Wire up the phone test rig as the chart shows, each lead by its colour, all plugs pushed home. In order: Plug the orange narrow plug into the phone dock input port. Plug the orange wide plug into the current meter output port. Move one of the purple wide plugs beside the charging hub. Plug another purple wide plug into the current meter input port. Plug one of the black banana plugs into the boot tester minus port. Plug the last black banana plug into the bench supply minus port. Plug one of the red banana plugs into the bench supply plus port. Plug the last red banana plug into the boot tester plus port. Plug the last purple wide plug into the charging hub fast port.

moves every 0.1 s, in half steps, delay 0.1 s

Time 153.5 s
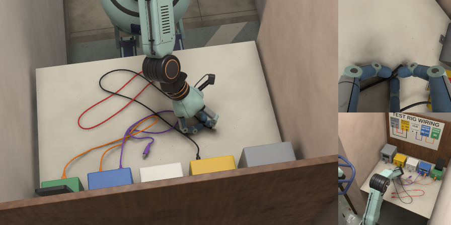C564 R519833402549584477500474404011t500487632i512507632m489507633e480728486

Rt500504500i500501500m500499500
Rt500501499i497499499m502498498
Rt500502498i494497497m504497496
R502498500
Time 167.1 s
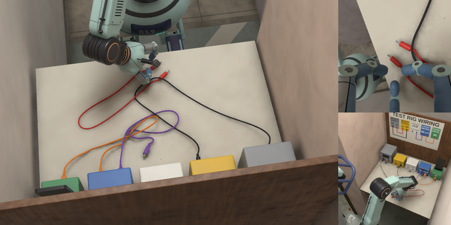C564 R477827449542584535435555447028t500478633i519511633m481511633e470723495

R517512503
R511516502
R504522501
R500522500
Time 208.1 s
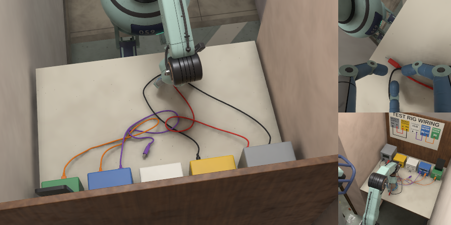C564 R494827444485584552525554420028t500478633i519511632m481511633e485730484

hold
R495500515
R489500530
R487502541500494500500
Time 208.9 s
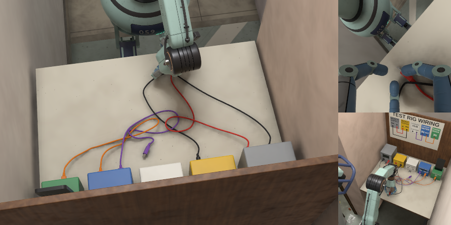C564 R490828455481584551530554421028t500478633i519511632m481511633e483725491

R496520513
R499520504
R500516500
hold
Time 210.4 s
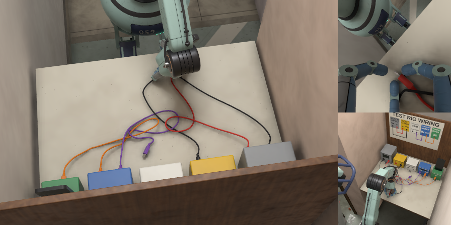C564 R491833454481584551530555422028t500478633i519511633m481511633e484727488

R508500476
R508500478
R507500481
R504500489
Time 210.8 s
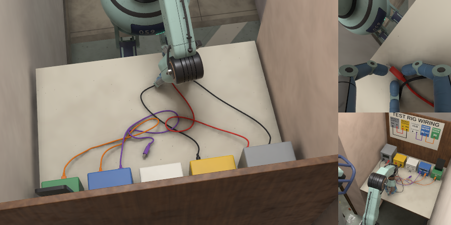C564 R492832448481584551529555422028t500478633i519511633m481511633e485729485

hold
R500500500
hold
R500502500t500505500i495497500m505497500
R500504500
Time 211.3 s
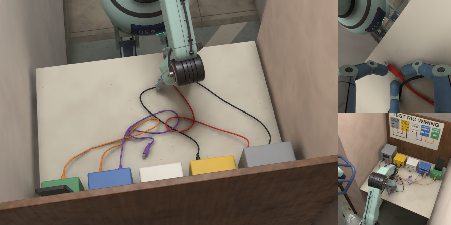C564 R493833447481584551530554422028t500478633i519511633m481511633e485730484

R500508502t500505500m505497500
R500508502t500504500i495497500m505497500
Rt500504500i495498500m505498500
R500506502t500504500m506499500
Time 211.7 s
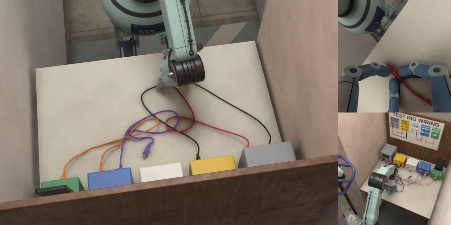C564 R493833447481584551530554421015t500484633i514507633m486506633e486730484

R500508502t500499500i495498500m506498500
Ri499500500m506498499
Rt500501499i497500498m503500498
R498506502t500504498i495499496m506499496
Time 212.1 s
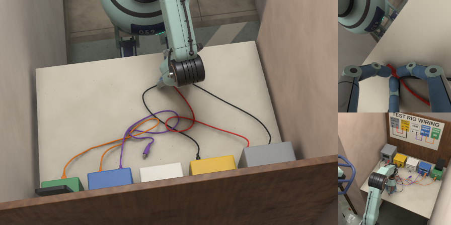C564 R493833447481584551530554421011t500484633i512505633m489504634e486730483

Rt500505498i494499496m506499496
R498500502
R500492502
R500480502
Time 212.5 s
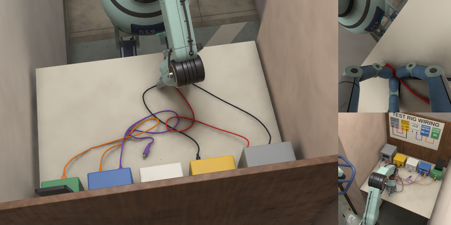C564 R493833447481584551530554421006t500488630i511505632m491504632e485730484

R500470500i495498498
R500464500
R500464500
R500476500t500501500
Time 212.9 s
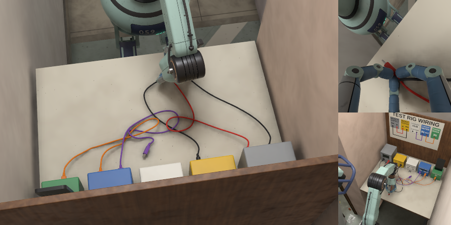C564 R493827447481584551530554421005t500489630i510505632m491504632e485728487

hold
hold
Ri495498497m505498497
hold
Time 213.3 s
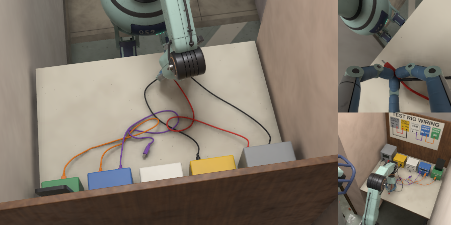C564 R493825447481584551530554421005t500489630i510505632m491504632e485728487

hold
hold
hold
hold
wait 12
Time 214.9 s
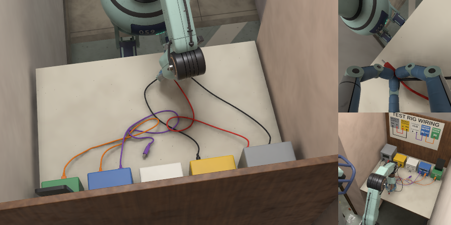C564 R493825447481584551530554422005t500489630i510504632m491503633e485728487

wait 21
R502494498500486500500t500502500i494498496m506498496
R505488493500472502500t500504498i490496493m510496493
R512486486498458502500t500505498i489495492m511495492
R518488476498448502500t500505498i488495492m512495491
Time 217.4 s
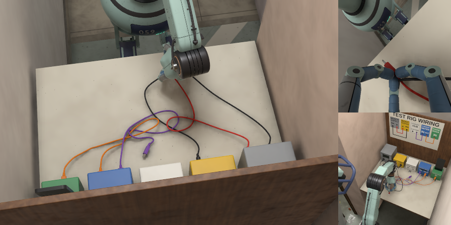C564 R493823446473584548540555426003t500492629i510504632m491503632e487728488

R521490472498446502500
R521492470498446502500i488495492
R522492466498444502500m513495491
R524494463501444504500
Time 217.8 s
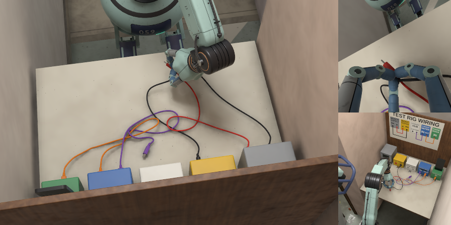C564 R497821440458584535563555444001t500493629i509503633m491503633e490728488

R526496461501446504500t500504498
R526498461498446502500
R524498461498446502500
R524498461498446502500
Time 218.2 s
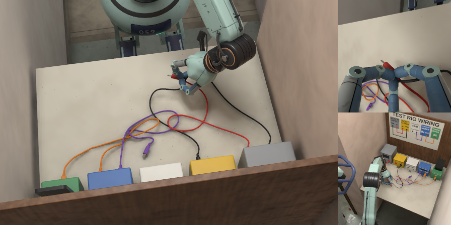C564 R502820430445583511580556478001t500493629i509503633m491503633e495729489

R523500459498446502500
R525500459498444502500i488495491
R525500457498444502500
R523500457498444502500
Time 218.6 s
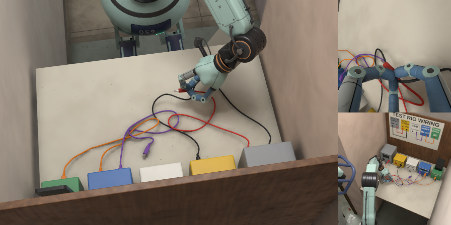C564 R508820421443582488581558511001t500493629i509503633m491503633e497729490

R523502457498444502500
R523502457498446502500
R523502455498444502500
R523502455498444502500
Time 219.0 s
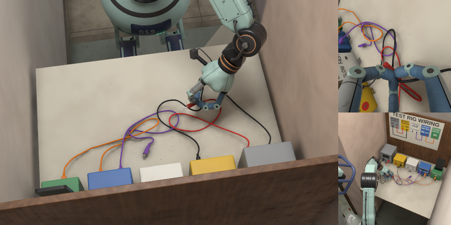C564 R512820412450581468571559539001t500493629i509503633m491503633e496728492

R521504456498446502500
R521504456498446502500
R519506456498446500500
R519506456498446500500
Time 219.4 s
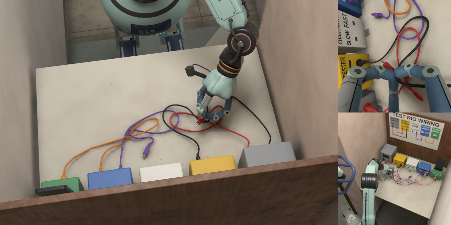C564 R518821402466580450548560564001t500493629i509503633m491503633e494726493

R518506454498446502500
R518508454498444502500
R514512455500446502500
R511512457500448502500
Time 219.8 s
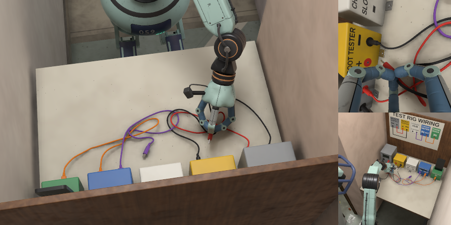C564 R523823390491579440513561578001t500493629i509503633m491503633e491727491

R508510466498458500500
R504508477498472500500
R500504488500486500500
R499502496500494500500
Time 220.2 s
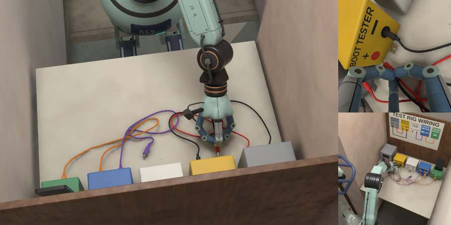C564 R525825384506579439492561579001t500493629i509503633m491503633e490728488

hold
hold
hold
hold
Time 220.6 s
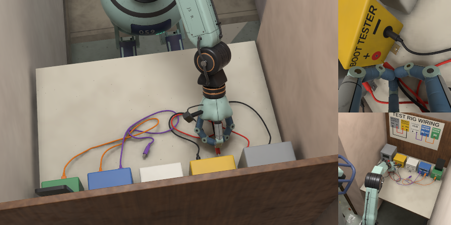C564 R525826384508579439490561578001t500493629i509503633m491503633e490728488

hold
R500500498
R501500494
R500500490
R500500488
R502500489
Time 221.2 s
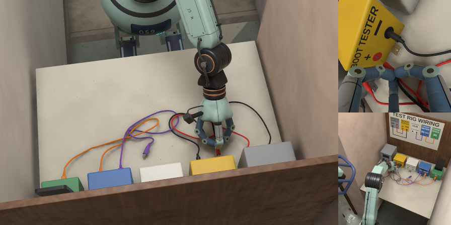C564 R526826382508579439490561578001t500493629i509503633m491503633e490729487

R503500491
R501500494
R501500494
R501498494
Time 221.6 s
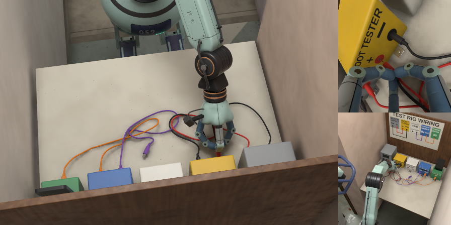C564 R526826380508579439490561578001t500493629i509503633m491503633e491730486

R501498494
R501500494
hold
R501500494
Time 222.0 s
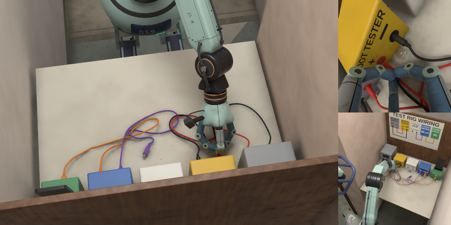C564 R526825379508579439490561578001t500493629i509503633m491503633e491730485

R501500492
R500500500
Ri487495491
hold
